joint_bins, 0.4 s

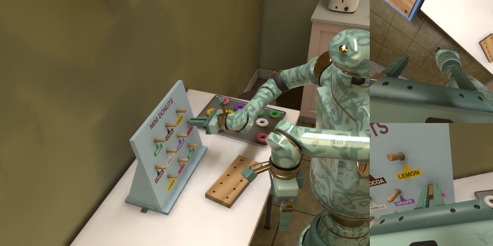R joints 37 50 -59 114 2 -93 118, 556 -328 175, 89 -39 -25, -40 -91 0, 11. L joints 11 133 6 113 164 -98 51, 359 386 434, 0 0 -100, 0 -100 0, 110. Torso joints 326. Base. Camera 567 1165 1279, 1 -80 -60, -100 1 -4

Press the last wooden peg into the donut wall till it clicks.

132 126 127 117 126 138 125 0 126 129 129 127 128 128 128 255 128 128 128 128
